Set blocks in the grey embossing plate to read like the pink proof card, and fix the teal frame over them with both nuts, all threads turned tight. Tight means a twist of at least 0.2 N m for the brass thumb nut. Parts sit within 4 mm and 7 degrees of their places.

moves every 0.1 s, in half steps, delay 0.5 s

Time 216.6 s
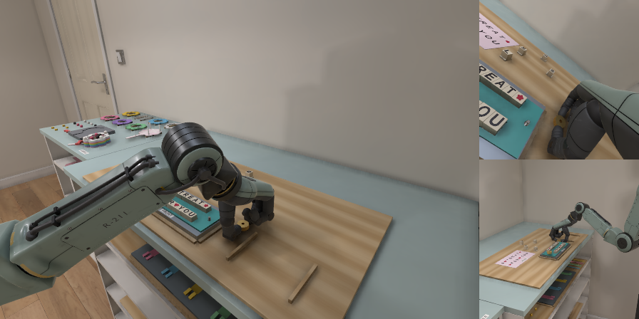C524 R501588358504600504565494575011t522533629i524574631m508552590r487548579e407560300

R490464500m500500496r500501497
R478456501
R454464502m500501497r500501497
R432478503500500502500
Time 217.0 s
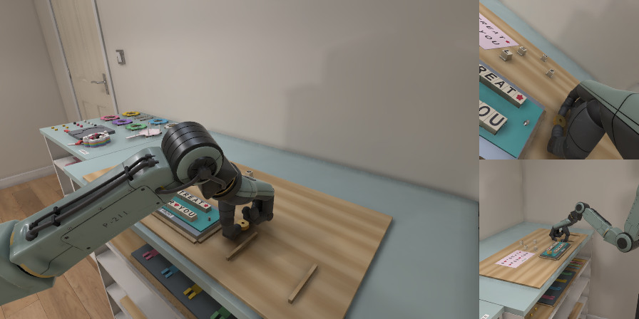C524 R501586358504600504565494575009t523535628i524574631m508552585r487549575e407560300

R432498503
R446512504
R468518503
R490516500
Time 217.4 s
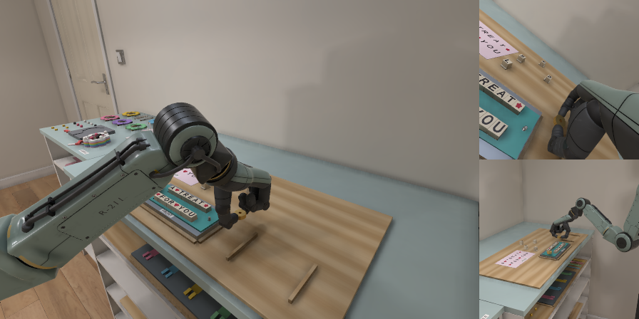C524 R497578358505600504565494575008t523535628i524574631m508552580r487550571e406561300

R498510500
hold
hold
R500498500
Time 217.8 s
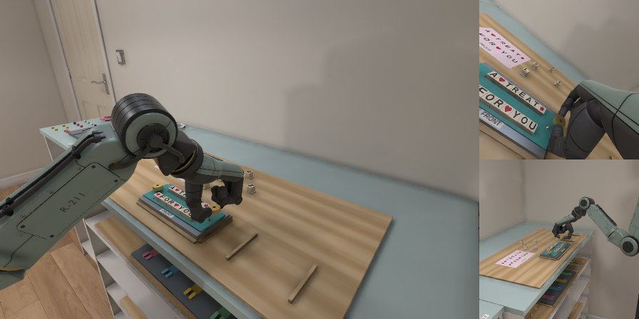C524 R484578359504600504566494575009t523535628i524574631m508553579r487550570e396563297

hold
hold
R498500500
R498502500
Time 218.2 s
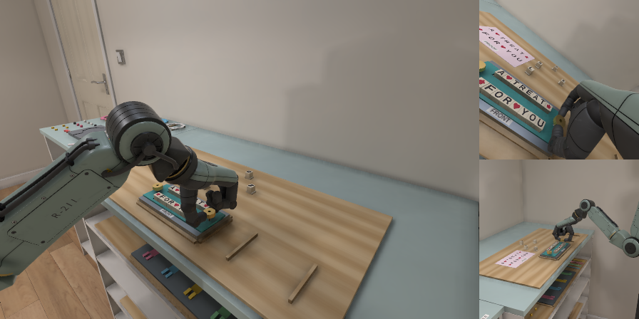C524 R483580359504600504566494575009t523535628i524574631m508553579r487550570e396563297

R500504500
R500506500
R500506500
R500506500
R500504500
R500502500
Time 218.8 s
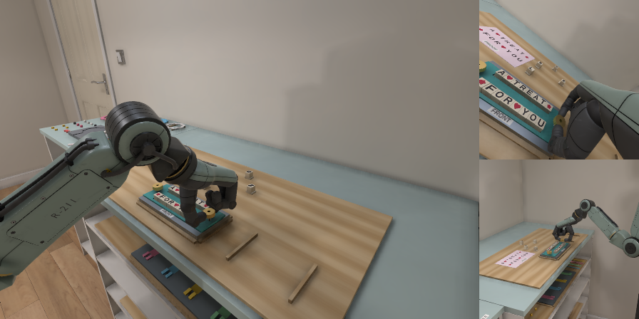C524 R483580359504600504566494575009t523535628i524574631m508553579r487550570e395563297

hold
hold
Rt500501500i501497499r500501500
Rt500501500i500499500r500500501
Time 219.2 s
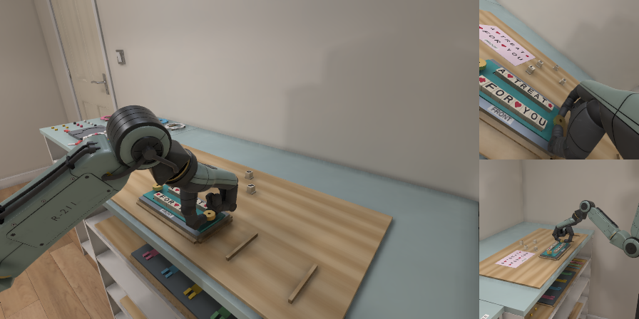C524 R483582359504600504566494575009t523535628i524574631m508553579r487550570e395563297

Rt500499500i500501500r500499500
Rr500499500
Rt500498499i500501499
Ri500501500
Rt500494502i499506500m500500501
Rt500493500i499508499m500500505r500499505
Rt499496500i499506499m500500507r500499507
Rt500500499m500500507r500499507
R500496500t500503500m500500506r500500505
R500486500r500500503
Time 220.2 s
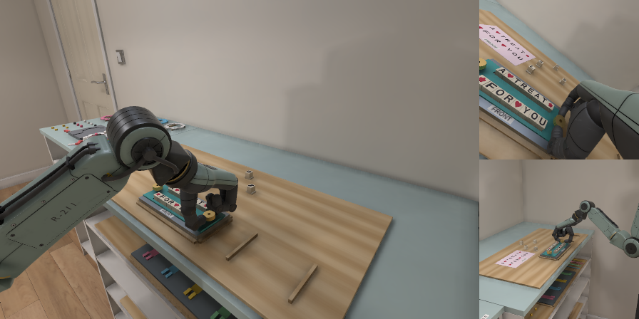C524 R483582359504600504566494575012t523533628i523576631m508553579r487549570e395563297

R496476502498500502500
R492470506496500504500r500500501
R488478508494500504500m500500501
R490490506494500504500
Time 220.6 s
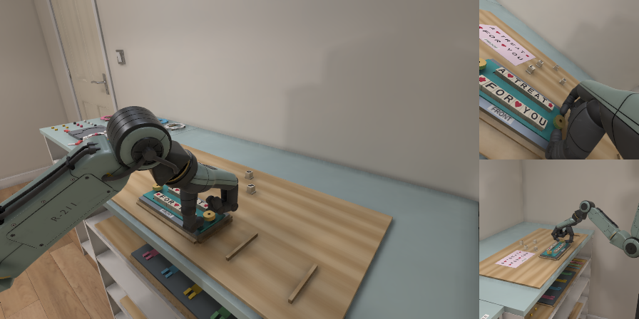C524 R483582359504600504566494575020t522528629i523583631m508552586r487548577e395563297

R494498504496500504500
hold
R498500500
hold
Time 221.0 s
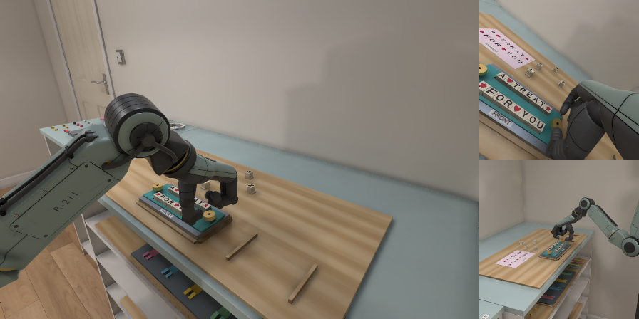C524 R482577360502600503566496575018t523530629i523583631m508552589r487548579e397562298

hold
Rt500499501i500501502
Rt500493510i498509512
Rt501478519i497525519
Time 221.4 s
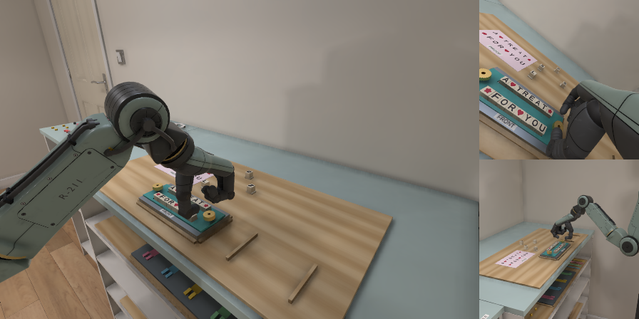C524 R480576361500600500566500575018t523530629i523583631m508552590r487548579e399562299

Rt501465518i497534515
Rt498466509i499528506
Rt497479501
Rt497490498i501506498
Rt498496499
hold
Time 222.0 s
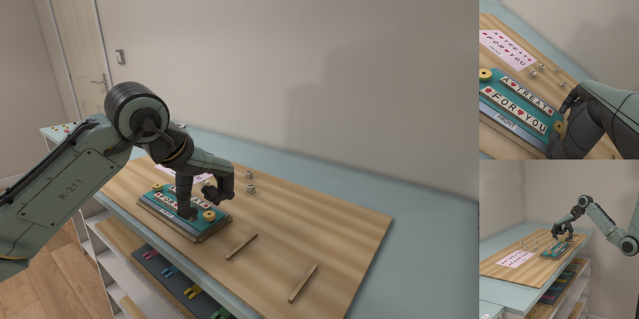C524 R480576361500600500566500575041t523516644i520602648m508552590r487548579e399562299

hold
Rt500503501i500498500
Rt500507501i500495500
Rt500510501i500493499
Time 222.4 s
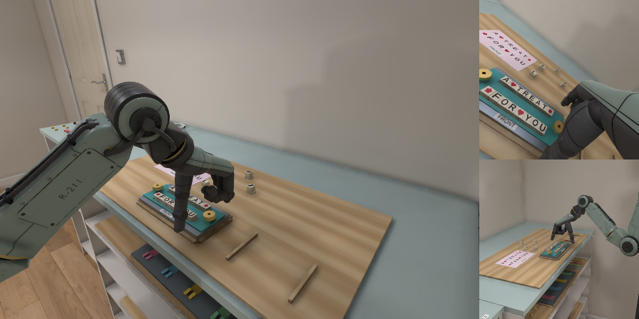C524 R480576361500600500566500575080t520488648i520621650m508552590r487548579e399562299

Rt500511500i500496498
Rt500510500
Rt500510500i500496499
Rt499511500i499493500
Rt499511500i499490500
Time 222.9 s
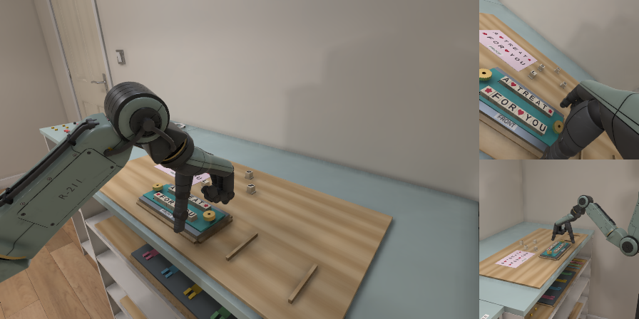C524 R480576361500600500566500575071t520492649i520612652m508552590r487548579e399562299

Rt500511500i500489500
Rt500510500i500489500
Rt500510500i500489500
Rt500509500i500489500
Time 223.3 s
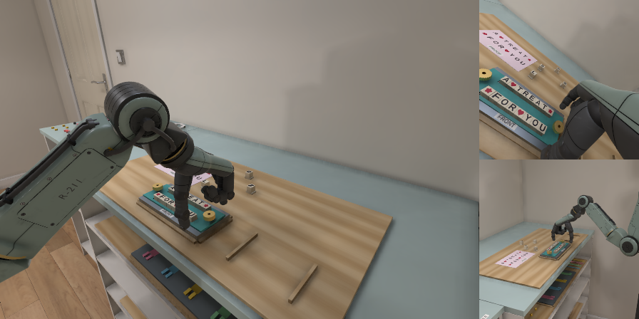C524 R480576361500600500566500575056t520505649i520608650m508552590r487548579e399562299

Rt500509500i500489500
Rt500509500i501489500
Rt500510500i500495500
Rt500505500i500495500
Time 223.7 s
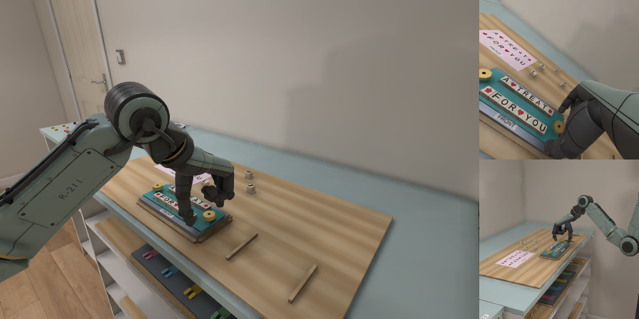C524 R480576361500600500566500575036t519518649i519594650m508552590r487548579e399562299

Rt500504500i500497500
Rt500502499
Rt501513497i502488497m500500497r500501498
Rt500502500i500499500m499500500r500500501
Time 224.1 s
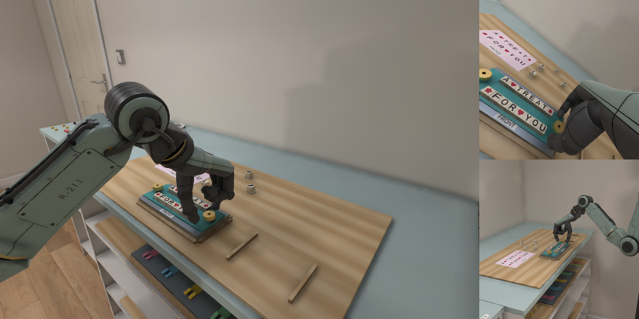C524 R480576361500600500566500575021t519528649i520582650m508552590r487548579e399562299

Rt501507498i501492498m500500499r500500499
Rt501510497i502487496m500500496r500500496
Rt501509497i502489496m500500496r500500496
Rt500503500i501494499m500500496r500500496
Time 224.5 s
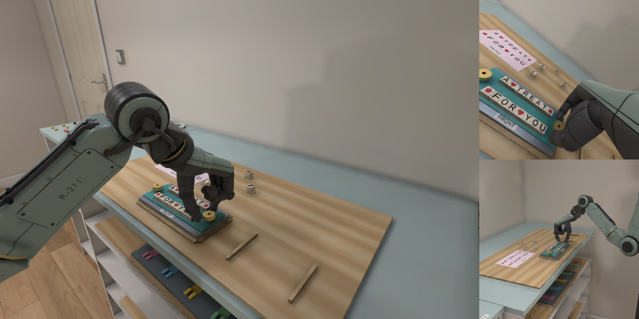C524 R480576361500600500566500575011t519535648i521577650m508552590r487548579e399562299

Rt499499501i500499500m500500496r500500497
Rt499498501i500500501r500500497
R502504496t499497501i499502501m500500496r500501497
R498504494t499496501i499503501
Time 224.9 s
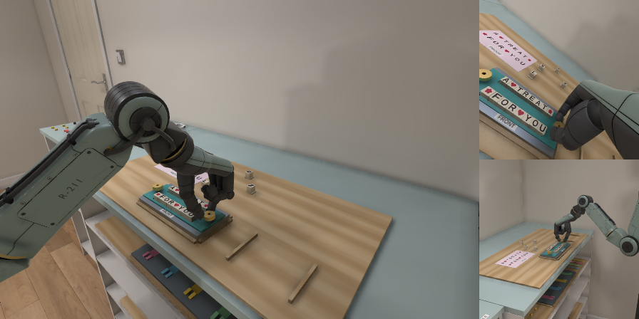C524 R480576361500600500566500576000t521543646i522570648m508552586r487549576e399562299

R490504490t499495501i499504500m500500499r500501499
R495504486i499503501m500500502r500500501
R511504482t499495501i499503501m500500510r500498508
R521506477i499502501
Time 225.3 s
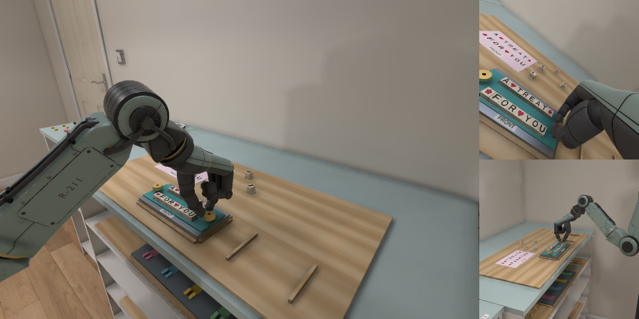C524 R480575361500600500566500576000t521544647i522569649m508553582r487549572e399562300

R521508469r500500507
R523508483
R531508515
R523502531i500498499
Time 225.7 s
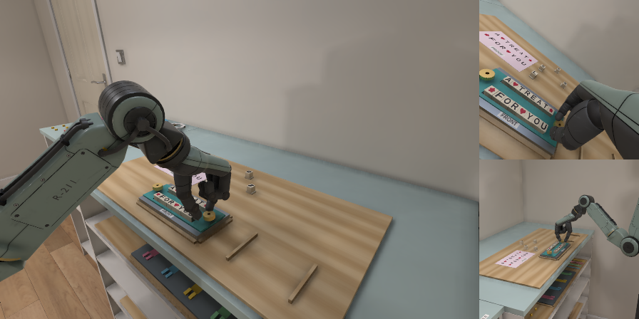C524 R479575359501600501565499576006t520539648i521576650m508552581r487549572e398562299

R495498524
R475498515
R471500519t504502500
R473502513t507504500
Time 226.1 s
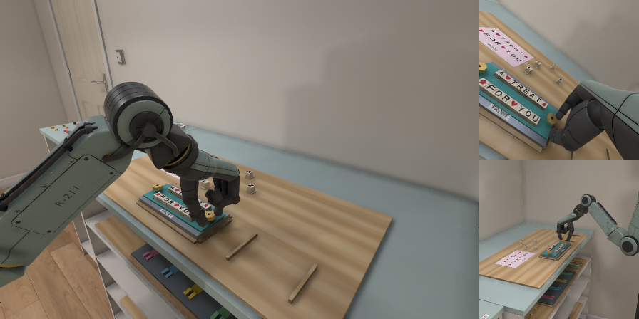C524 R484576356500600500566500575010t519536648i520578651m508553589r487549580e402562300

R472502493t508505500
R485502479t506506499
R507500476t501502500
R519500475t498500500i500498500
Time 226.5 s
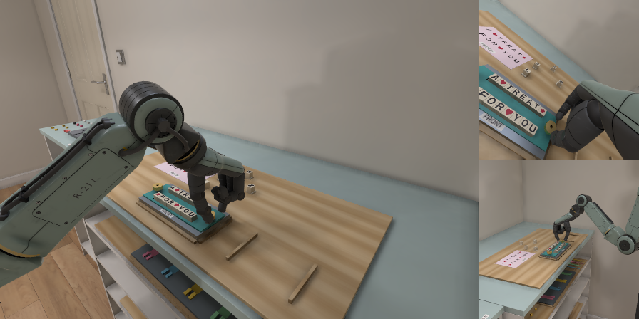C524 R484576360500600500566500575013t514532649i521577650m508553590r487549580e401561301

R519502469i500495499
R523502485t498499500i501493499
R529502515i501492499
R521500531
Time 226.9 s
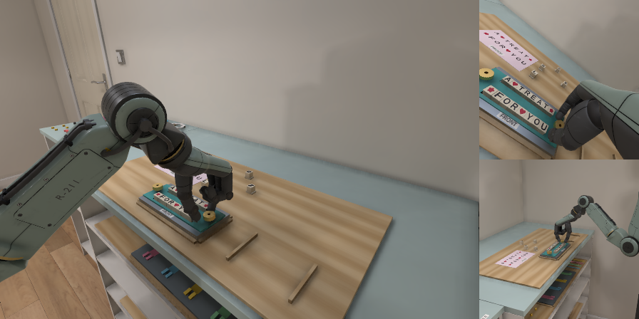C524 R479576359500600500565500576010t522537649i520580650m508553590r487549580e398562299

R495498524i500501500
R477500517
R473500521
R471500513t507504499
